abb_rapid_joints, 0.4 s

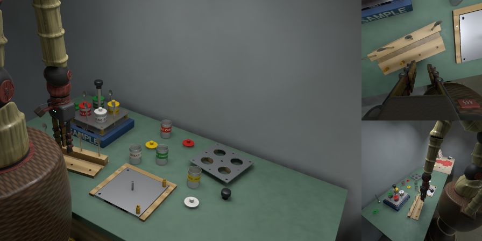R joints -27 8 48 116 -8 7 36, 331 152 118, 1 -2 -100, 0 -100 2, 34. Torso joints 383. Base. Camera -297 -838 896, 69 52 -50, 64 -77 8
MoveAbsJ [-27.5,8.5,48.3,116.5,-8.5,6.6,35.8], vmax, fine, tool0;
g_MoveTo 33.7;
Set_torso [382.7];
Set_base [0.0,0.0,0.0];

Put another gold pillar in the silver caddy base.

MoveAbsJ [-37.1,14.6,46.5,111.6,0.4,6.8,36.7], vmax, fine, tool0;
Set_base [0.0,0.1,0.0];
